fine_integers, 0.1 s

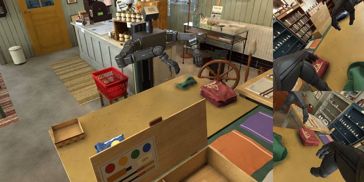R 577 -133 193, 13 7 -99, 86 50 15, 36, tips 13 15 104, 18 63 106, 3 64 105, -11 64 102, -24 65 92. L 576 83 193, 13 -7 -99, -88 45 -15, 81, tips 13 11 103, 17 -89 104, 4 -90 105, -11 -90 102, -22 -85 87. Base. Camera 1662 -1037 888, -76 40 -52, 50 86 -8
57725,-13268,19272,15282,26495,1978,3552,1268,1534,10438,1773,6325,10552,328,6366,10496,-1066,6368,10202,-2365,6486,9165,57630,8307,19258,-15897,26095,-1965,8060,1258,1082,10311,1742,-8931,10399,377,-8987,10541,-1058,-9041,10196,-2248,-8530,8708,0,0,0

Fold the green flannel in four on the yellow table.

57399,-13070,18792,15060,26654,1852,4115,1268,1134,10438,1773,6725,10552,329,6766,10496,-1066,6768,10202,-2265,6986,9165,57123,8612,18884,-15704,26292,-1851,8060,1258,582,10411,1742,-8131,10499,377,-8587,10541,-1058,-8641,10196,-2348,-8130,8908,4,6,-1
